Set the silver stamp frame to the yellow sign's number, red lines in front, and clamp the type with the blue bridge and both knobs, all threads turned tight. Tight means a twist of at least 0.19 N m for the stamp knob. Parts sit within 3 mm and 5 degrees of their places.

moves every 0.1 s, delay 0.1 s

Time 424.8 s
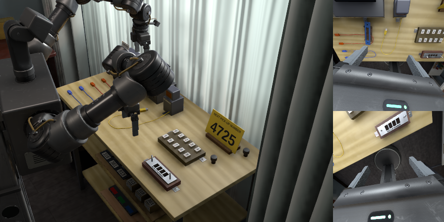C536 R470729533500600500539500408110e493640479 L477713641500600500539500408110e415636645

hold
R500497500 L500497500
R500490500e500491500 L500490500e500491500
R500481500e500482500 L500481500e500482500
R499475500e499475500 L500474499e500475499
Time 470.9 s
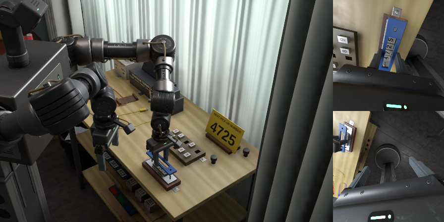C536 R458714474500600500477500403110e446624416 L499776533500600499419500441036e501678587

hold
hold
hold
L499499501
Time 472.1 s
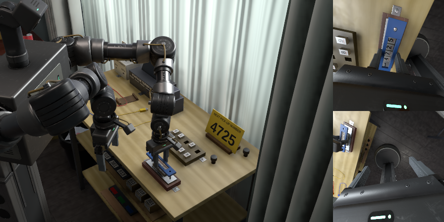C536 R458714474500600500477500403110e446624416 L499778533500600500418500442036e501679586

L500510500
L500510500
L499509500
hold
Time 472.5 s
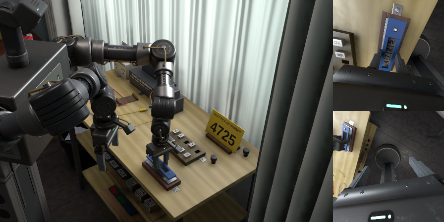C536 R458714474500600500477500403110e446624416 L499782533499600501418500442036e501682586

hold
hold
hold
L500500500500500500500
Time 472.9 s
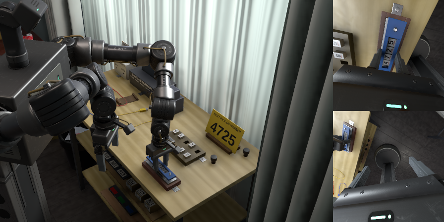C536 R458714474500600500477500403110e446624416 L499783533500600500418500442036e501683586

L500501500500500500516
hold
hold
hold
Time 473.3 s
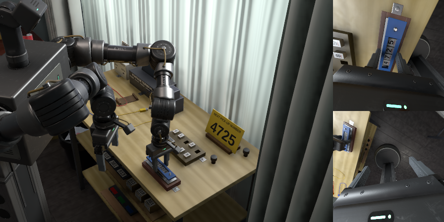C536 R458714474500600500477500403110e446624416 L499783533500600500418500442050e501683586

hold
hold
L500496500
L500490500
L500479502500499500500
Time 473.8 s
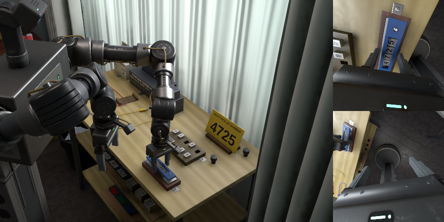C536 R458714474500600500477500403110e446624416 L499783533500600500418500442052e501683586

L499468505e501474508
L498463516500496500500
L497466532500492500500
L496476547500488500500
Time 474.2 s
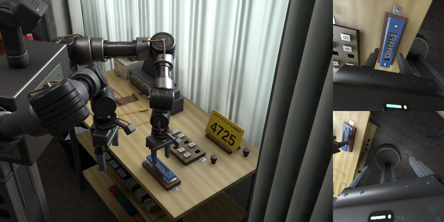C536 R458714474500600500477500403110e446624416 L499772536500600500420500441052e501674590

L495488557500486500500
L495497559500485500500e483496557
L495500560500485501500e479497556
L494500559501485501500
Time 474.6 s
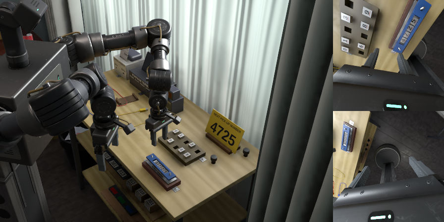C536 R458714474500600500477500403110e445624416 L497766557501600500432500427052e496670611

L494500559501485500500
L494500559500485500500
L495498559500485500500
L495498559500486500500
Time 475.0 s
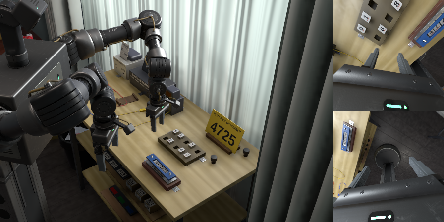C536 R458714474500600500477500403110e446623416 L495765580500600500449500414052e485670634

L494497558501486500500
L495496554501486500500
L496496547500488500500
L497500534500491500500
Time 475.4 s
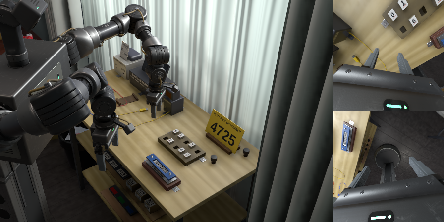C536 R458714474500600500477500403110e446623416 L493764604500600500467500406052e468672653

L498504521501495500500
L499506509501498500500
hold
hold
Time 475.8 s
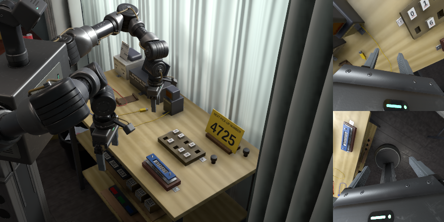C536 R458714474500600500477500403110e446623416 L493765614500600500475500403052e460673659

hold
hold
B502500496
B506500486
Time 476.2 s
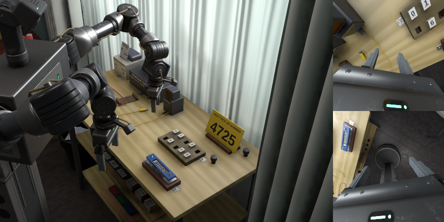C536 R458714474500600500477500403110e446623416 L492766614500600500475500403052e460673659

B513500471
L503500498 B520499455
B525499443
R501501496 L503500496 B530498434
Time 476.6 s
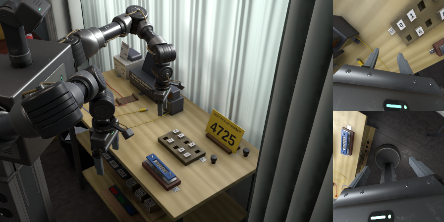C536 R458713467500600500470500405110e443623410 L504766604501600500468500405052e475673651

R500501497 B532498430
B533498427
B532498429
B530498433
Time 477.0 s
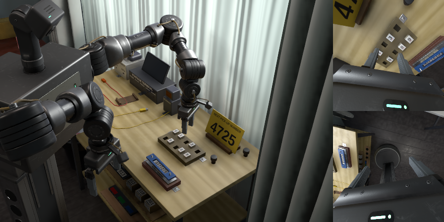C536 R458714446500600500451500413110e431623394 L531766570500600500449500414052e513673622

B527498441
B522499453
B515499467
L498499503 B508500483
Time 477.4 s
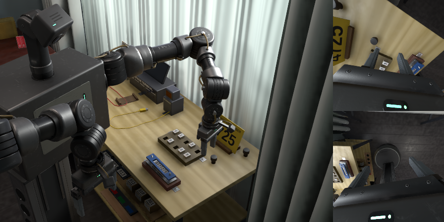C536 R455714428500600500436500423110e418623382 L548766537500600500434500425052e539673592

R499498504 L498499504
L499500504
L500500502
hold
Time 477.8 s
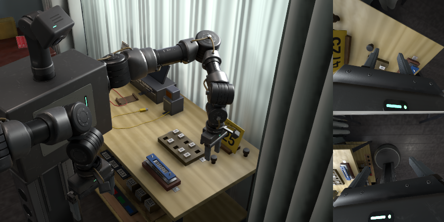C536 R454714426500600500434500425110e416623380 L550766532500600500432500426052e543673587

hold
hold
hold
hold
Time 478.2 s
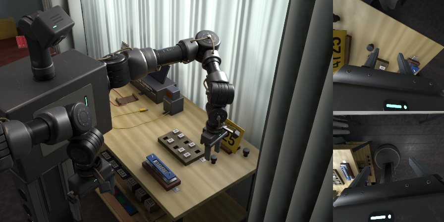C536 R454714425500600500434500425110e416623380 L550766532500600500432500426052e543673587

hold
hold
hold
L505500503501500501494
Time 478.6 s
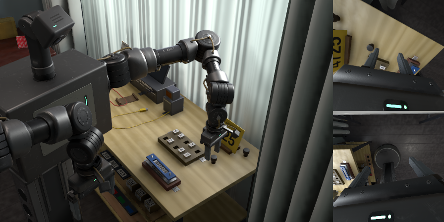C536 R454714425500600500434500425110e416623380 L550766532500600500432500426052e543673587

L512501509501500502500
L525502517502500503500
L535503524503501504500
L544504530505501505500
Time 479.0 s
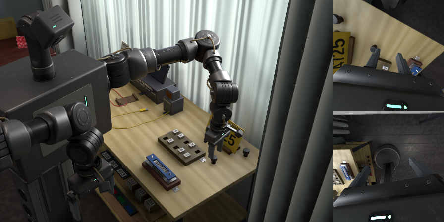C536 R454714425500600500434500425110e416623380 L555766536498600502432500427046e543673588

L548504532505501505500
L550504533506501505500e511497479
L550505533506502505500
L548508532505501504500
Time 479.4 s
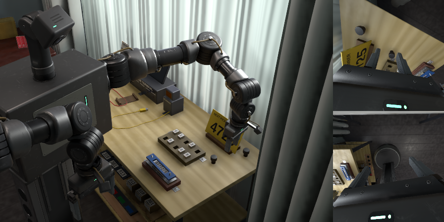C536 R454714425500600500434500425110e416623380 L574768548490599508431499428046e545674584

L543513530505501504500
L531522524504501503500
L518529516503501501500
L507527509
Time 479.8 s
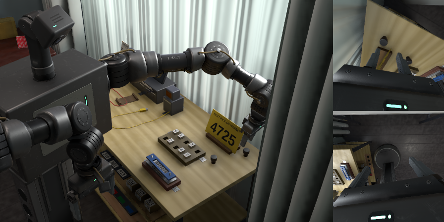C536 R454714425500600500434500425110e416623380 L591773559484598514430499429046e550678568

L502519505
L500509502
hold
hold
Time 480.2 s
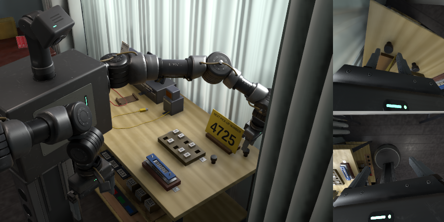C536 R454714425500600500434500425110e416623380 L592781562484598515430500429046e551684564

hold
hold
L499503501
L498508501
L498513501
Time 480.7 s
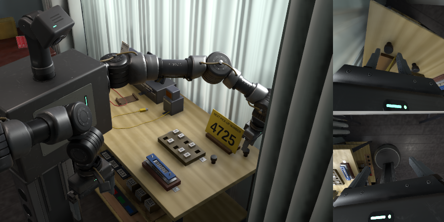C536 R454714425500600500434500425110e416623380 L592781562484598516430500429046e551684564

L499516501
L500515501
L500511500
L500505499
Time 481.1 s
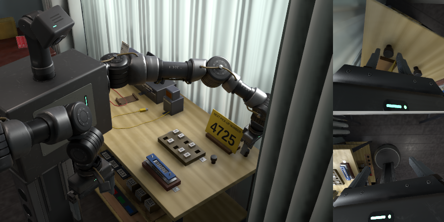C536 R454714425500600500434500425110e416623380 L592787563484597516430500429046e551688562

hold
hold
L500500500500500501460
L500500500500500501460
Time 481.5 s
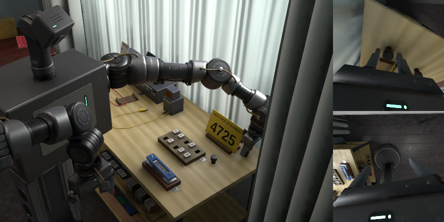C536 R454714425500600500434500425110e416623380 L592789563484598516430500429046e551689562

L500500500500500500460
hold
hold
hold
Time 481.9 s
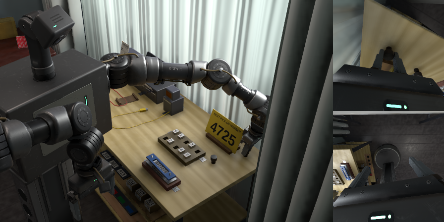C536 R454714425500600500434500425110e416623380 L592789563484597515430500429026e551689561

hold
L500494499
L500486498
L500473495
L496464491e500473512
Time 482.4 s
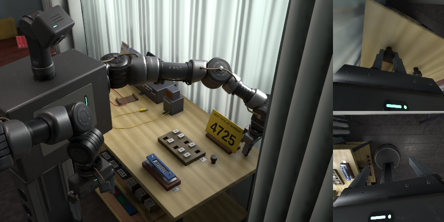C536 R454714425500600500434500425110e416623380 L592786562484598516430500429026e551687562

L483465482e499470520
L469472475
L459481470
L455488468
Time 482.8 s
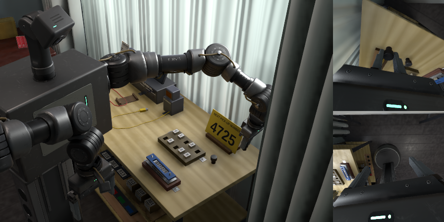C536 R454714425500600500434500425110e416623380 L586774556485598516430500429026e550677570

Re500500500 L453494468e497493508
L453497467500500501500e499491501
L452499467e501493496
L451499468
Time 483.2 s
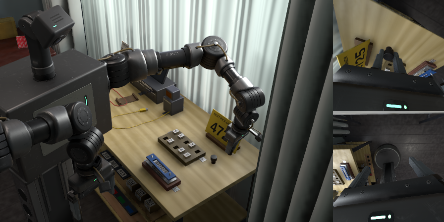C536 R454714425500600500434500425110e416623380 L568770543485598516430501429026e548673575

L450499468
L452499468
L453500468
L453500469
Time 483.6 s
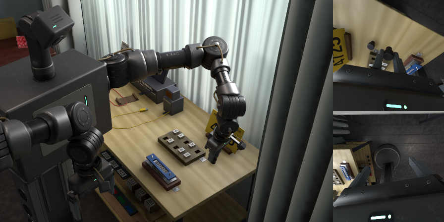C536 R454714425500600500434500425110e416623380 L549769531485598516430501429026e549673571

L458499473e506500474
L466499478
L477500484
L485501490
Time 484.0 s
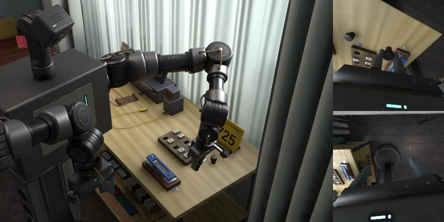C536 R454713425500600500434500425110e416623380 L532769520485597516430500429026e552673562

L493500496
hold
hold
hold
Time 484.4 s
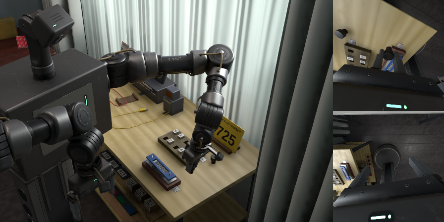C536 R454714425500600500434500425110e416623380 L528769518484597516430500429026e552674559

hold
B500500506
B500500517
B500500530
R501500502 B500500541
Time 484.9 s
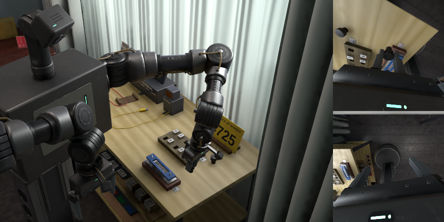C536 R455714426500600500435500424110e419623381 L528769520484597516431500428026e551674562

L500500502 B500500552
L500500502 B500500561
B500500569
R500499501 B500500573
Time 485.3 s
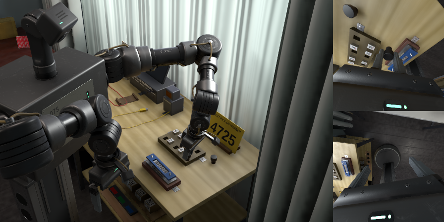C536 R467714435500600500447500415110e437623384 L525769539482597513442500418026e542674583

B500500577
B500500579
L499500501500499500500 B500500578
B500500577
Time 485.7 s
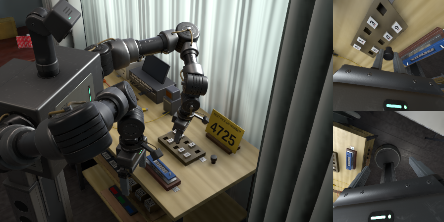C536 R481714451500600500467500405110e464623396 L515769565479597508462500407026e521674612

B500500573
B499500567
L500499499 B499500560
B500500551
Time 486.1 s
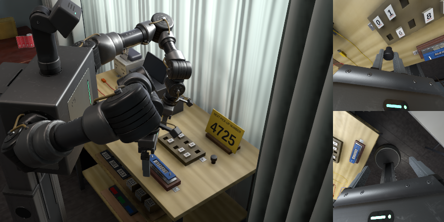C536 R492714470500600500489500401110e487623412 L499769589478597503484500401026e495674636

B500500540
L501500499 B500500528
R500501498 B500500516
R500500497 L501500498500501500500
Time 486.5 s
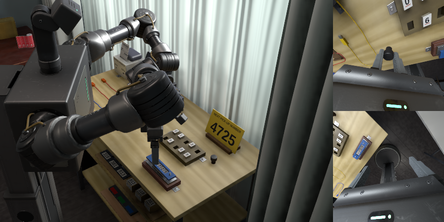C536 R495713482500600500501500400110e498623423 L488769600478597500497500400026e478674646

hold
hold
hold
R499500501
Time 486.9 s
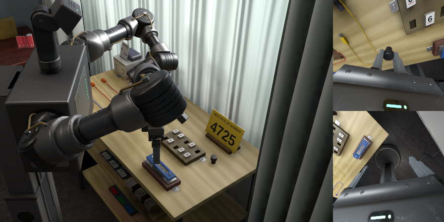C536 R496714482500600500502500400110e499623424 L488769600478597500497500400026e477674647

hold
hold
hold
L500494498
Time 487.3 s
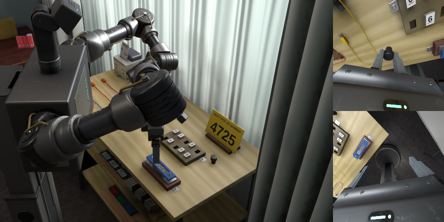C536 R496714482500600500502500400110e499623424 L488769601478597500497500400026e477674647

L500490495500502500500e505488495
L500489482500507500500e518483484
L501492468500512500500
L501496457501516500500
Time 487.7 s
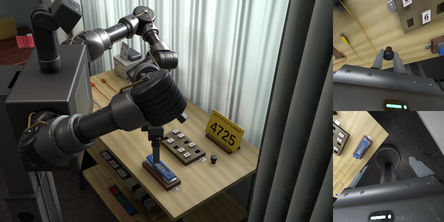C536 R495713482500600500502500400110e499623424 L488766598478598501493500400026e480670645

L502498452500518500500
L502499450500518501500
L502500450499518501500e538494445
L501500450499519500500e535490439
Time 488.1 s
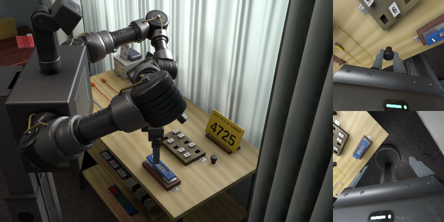C536 R496714482500600500502500400110e499623424 L488765580479597507470500405026e495670628

L502500451500519500500e531490439
L502499450500518500500
L502501452500517500500
L501507460499515500500
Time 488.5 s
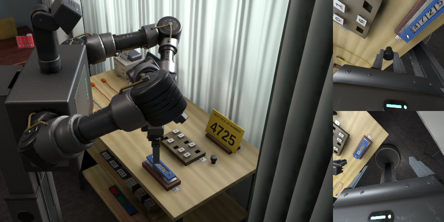C536 R496713482500600500502500400110e499623424 L489765560481597512446500416026e508667603

L501513470499512500500
L501514483
L501512494500503499500
L500507499
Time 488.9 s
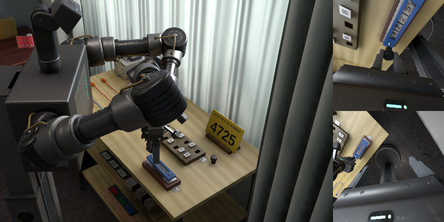C536 R496714482500600500502500400110e499623424 L489769547483597515433500426026e512671587

hold
L500500500
hold
hold
L500502501
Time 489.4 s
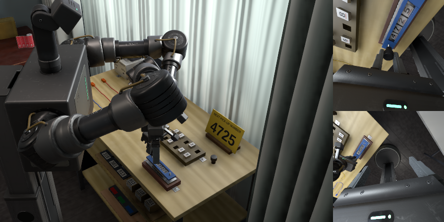C536 R496714482500600500502500400110e499623424 L489771546484597515432500426026e512673586

L500505501500499500500
L500507500
L500507500
L500507500
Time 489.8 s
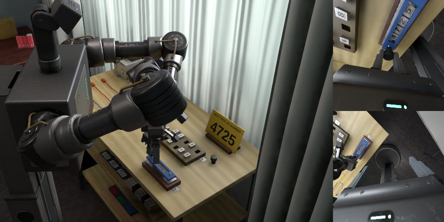C536 R496714482500600500502500400110e499623424 L489773547483597515433500426026e512674586

L500506500
hold
L500501500
hold
hold
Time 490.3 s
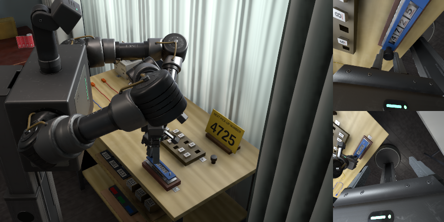C536 R495714482500600500502500400110e499623424 L489775547483597515433500426026e512676586

L500501500500500500510
hold
hold
hold
L500500500498500497500
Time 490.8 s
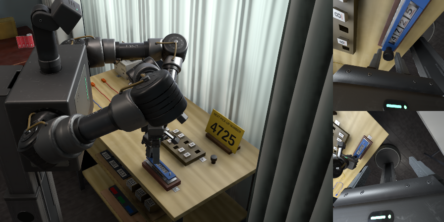C536 R496714482500600500502500400110e499623424 L489775547483597515433500426036e512676586

L500500500494500493500
L500499500490500489500
L500499500489500488500
L500499500491500490500
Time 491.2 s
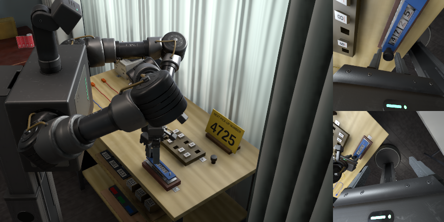C536 R496714482500600500502500400110e499623424 L490775546494600506433500426036e511677591

hold
hold
hold
L500500499500500500488
